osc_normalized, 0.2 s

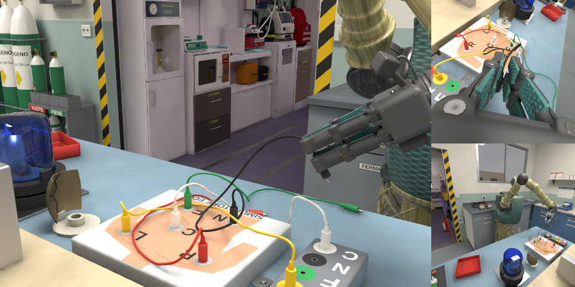R 712 -111 175, 27 -80 -53, -95 -31 0, 11. Base. Camera 1273 105 360, -78 -55 -29, -58 82 0

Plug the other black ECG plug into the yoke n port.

[0.131, 0.086, -0.040, -0.200, -0.068, -0.026, 1.00, 0.000, 0.000, 0.000]
